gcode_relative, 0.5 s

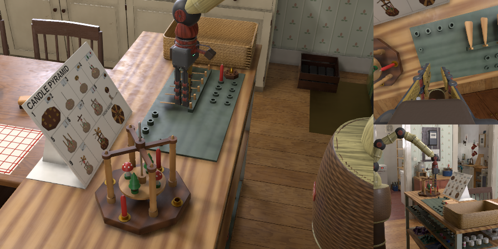R 633 -146 169, 0 1 -100, -20 -98 -1, 30. Base. Camera 365 1044 907, 18 -80 -57, -97 -23 2

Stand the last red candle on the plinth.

G91 G1 X-20.2 Y-138.7 Z-2.4 A0.1 B0.0 C-1.7 S30.1
